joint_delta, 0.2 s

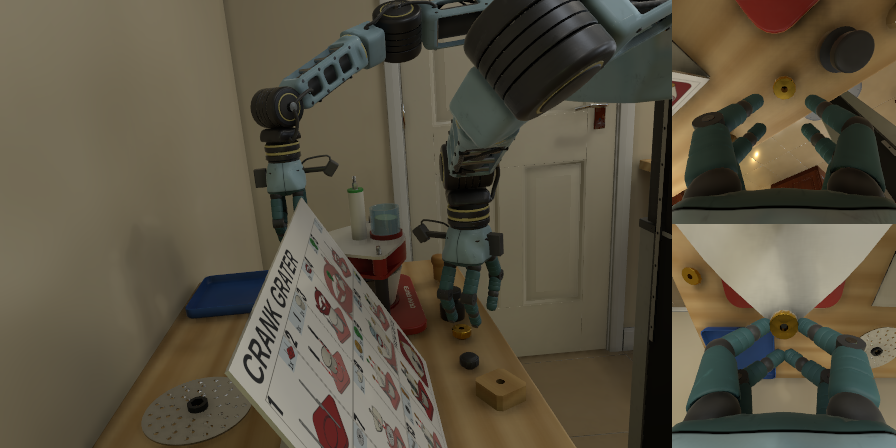R joints 91 5 -121 52 -69 67 132, 577 -65 155, 0 0 -100, -1 100 0, 24, tips 19 -20 131, 19 20 131, -19 7 127, -19 -6 126. L joints 76 31 -119 116 -120 65 -33, 304 86 55, -1 1 -100, -63 -78 0, 42, tips 18 29 131, 19 -29 131, -19 -29 131, -19 29 131. Torso joints 807. Base. Camera 485 810 414, 2 -96 -27, -99 1 -10

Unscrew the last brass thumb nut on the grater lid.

R487492529498471514128485t500514495i500480493m500495498r500504498 L500500500501499500501500t500500500i500500500m500500500r500500500 B500500500
